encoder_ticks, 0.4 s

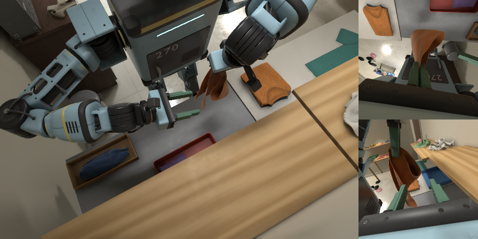R joints 95 70 -80 135 128 -25 -39, 351 -92 441, 16 95 -26, 99 -17 1, 55. L joints 145 12 -109 91 151 -96 58, 319 30 498, -37 8 -93, -20 -98 -1, 3. Torso joints 499. Base. Camera 610 -234 1045, -35 13 -93, 47 88 -6
3133,2845,1143,3587,3508,1765,1608,55,3703,2183,813,3081,3767,954,2706,3,499,0,0,2048

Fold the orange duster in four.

3167,2759,1092,3542,3483,1763,1624,55,3700,2183,811,3080,3767,955,2705,3,500,0,0,2048
